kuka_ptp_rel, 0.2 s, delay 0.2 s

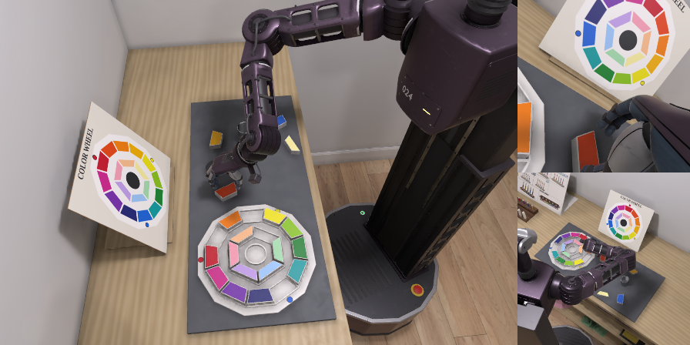R joints 74 37 -107 102 35 -80 115, 514 -150 61, 0 1 -100, 83 -56 -1, 45, tips 13 11 105, 20 68 106, 6 68 105, -8 34 55, -18 33 50. Torso joints 734. Base. Camera 661 407 893, -23 -54 -81, -91 41 -2

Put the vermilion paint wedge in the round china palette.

PTP_REL {A1 3.62, A2 -7.47, A3 -6.85, A4 -8.51, A5 15.79, A6 0.25, A7 12.13}
